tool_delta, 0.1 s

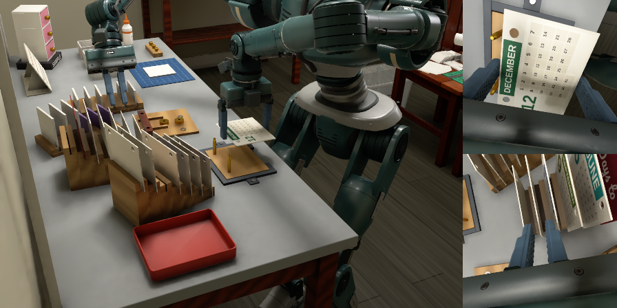R -263 514 1127, 20 82 -53, -94 0 -34, 16. L 34 587 1119, -1 100 -1, 92 1 39, 99. Base. Camera 1464, 0 51 86, 100 0 0

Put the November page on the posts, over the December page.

R500499500 L500501503499500500494 B500500500
